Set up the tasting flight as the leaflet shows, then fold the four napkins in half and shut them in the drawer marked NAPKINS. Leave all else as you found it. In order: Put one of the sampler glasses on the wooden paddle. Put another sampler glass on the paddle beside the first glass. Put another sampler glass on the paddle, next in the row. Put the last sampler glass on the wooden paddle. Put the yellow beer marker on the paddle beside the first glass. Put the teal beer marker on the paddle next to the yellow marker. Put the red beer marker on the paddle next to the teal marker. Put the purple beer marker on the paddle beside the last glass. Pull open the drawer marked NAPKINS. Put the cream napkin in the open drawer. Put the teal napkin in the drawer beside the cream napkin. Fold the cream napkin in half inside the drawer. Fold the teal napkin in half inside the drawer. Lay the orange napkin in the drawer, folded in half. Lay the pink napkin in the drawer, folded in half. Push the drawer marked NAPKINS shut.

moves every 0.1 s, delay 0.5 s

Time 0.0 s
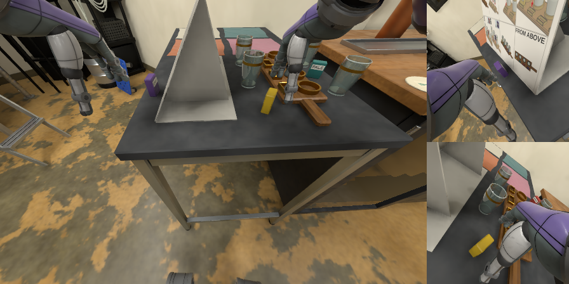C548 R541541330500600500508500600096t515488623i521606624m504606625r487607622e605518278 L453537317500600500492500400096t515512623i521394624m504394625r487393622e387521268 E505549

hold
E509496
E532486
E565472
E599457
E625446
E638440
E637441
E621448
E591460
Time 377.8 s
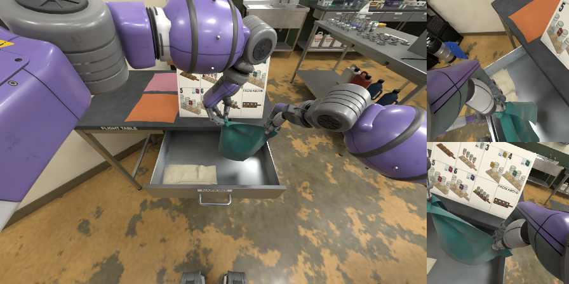C549 R550589342474596507509495600000t514542626i522551626m503550626r487547622e616561265 L510579346524597504597476507000t515464625i522451625m503453626r488453622e461518307 E500550

R500493502499498495500 L500502500500497498500
R500494502499498496500 L500502500500498498500
R500497501499499497500 L500501500
L500501500
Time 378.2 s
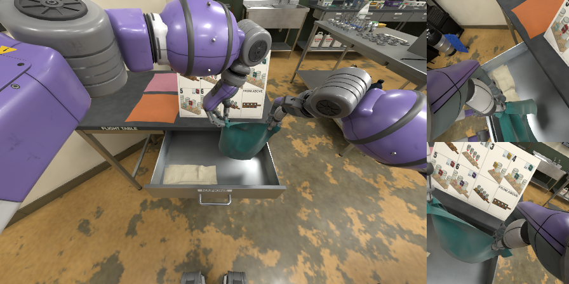C549 R551585343485599502503498600000t514542626i522551626m503550626r487547622e614558271 L510581346528596505595472512000t515464625i522451625m503453626r488453622e459520308 E500550

hold
hold
hold
hold
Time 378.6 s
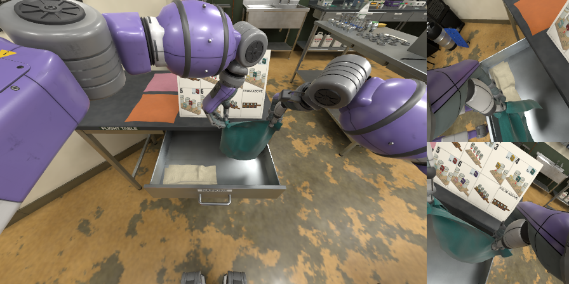C549 R552582344491600500500500600000t514542626i522551626m503550626r487547622e613557274 L510582346531595505594469516000t515464625i522451625m503453626r488453622e458520308 E500550

hold
hold
hold
hold
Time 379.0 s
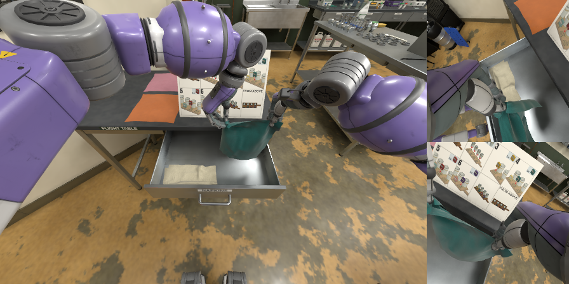C549 R552582344492600500501500600000t514542626i522551626m503550626r487547622e612557274 L510582346531595505594469516000t515464625i522451625m503453626r488453622e458520308 E500550

R495501497 L495502496500501498500
R489502493 L490504492500503496500
R482503487500500499500 L482507487500504493500
R477503484500500498500 L477509484500506491500
R475504482500500497500 L474510482500507490500
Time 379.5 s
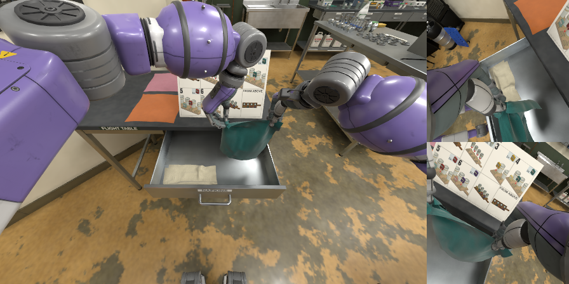C549 R552582344491600500501500600000t514542626i522551626m503550626r487547622e612557274 L510582346531595505594469516000t515464625i522451625m503453626r488453622e458520308 E500550

R475504482500500497500 L475509482500507490500
R476504482500500498500 L476509482500506490500
R475505482500499498500 L476510482500506490500
R475505482499499498500 L475511482500507490500
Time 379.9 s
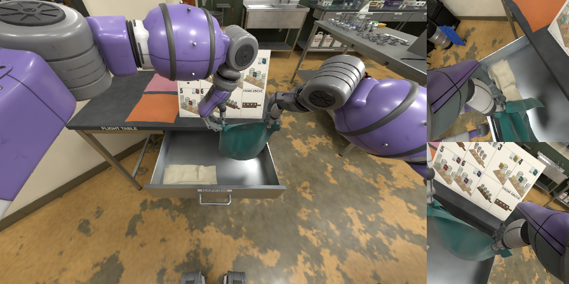C549 R546583340492600500501500600000t514542626i522551626m503550626r487547622e610559276 L505584342537593504592462512000t515464625i522451625m503453626r488453622e444522307 E500550

R475505483499500497500 L475510482500507490500e460508480
R476505483e480505515 L476510483500507490500
R478506484500500498500 L477510483500506490500
R483509485 L481513484500504493500
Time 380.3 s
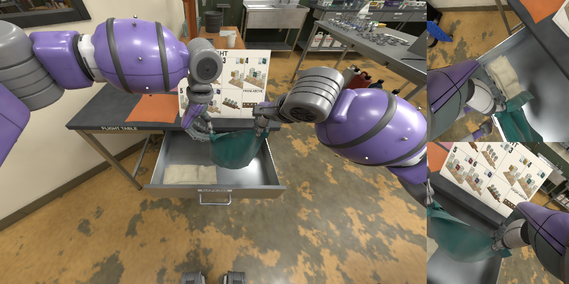C549 R538585333495600500501500600000t514542626i522551626m503550626r487547622e605562280 L497588335549587501587451504000t515464625i522451625m503453626r488453622e430524304 E500550

R487513487 L485514486499503496500
R491515489 L489515488
R493516491 L491516490
R496517492 L494517491500500500500
